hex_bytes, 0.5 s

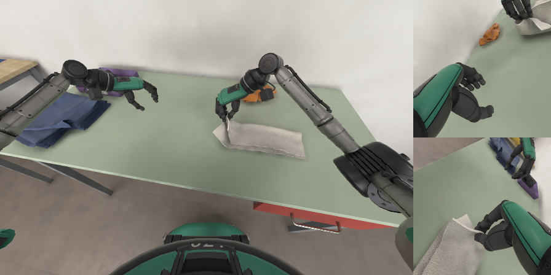R 72 374 377, 1 100 0, -99 1 10, 0, tips 15 37 124, 22 50 126, 8 50 125, -12 47 122, -27 49 109. L -235 360 445, 21 97 14, -79 25 -56, 47, tips 15 -16 124, 21 -78 126, 4 -78 125, -12 -79 121, -28 -80 109. Base. Head 0 46. Camera 1288, 0 80 60, 100 0 0

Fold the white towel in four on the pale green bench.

7FE6326896AE7F383FFFF800800800800800800800800800800800800800800800800800800800800800836800800800800800800800800800800800800800800800800800800800800
